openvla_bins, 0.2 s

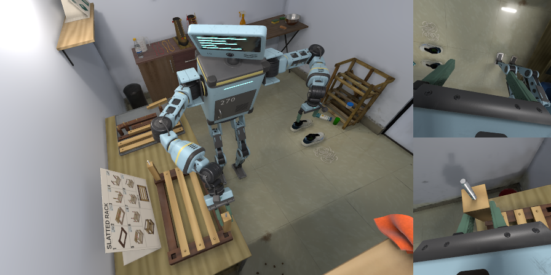R 79 338 779, 30 95 10, -94 31 -16, 32. L 655 -131 1257, 9 63 77, -95 29 -13, 110. Base. Camera 1084, -9 -63 -77

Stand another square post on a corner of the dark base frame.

128 135 136 128 128 128 1 128 128 128 128 128 128 255 128 128 128
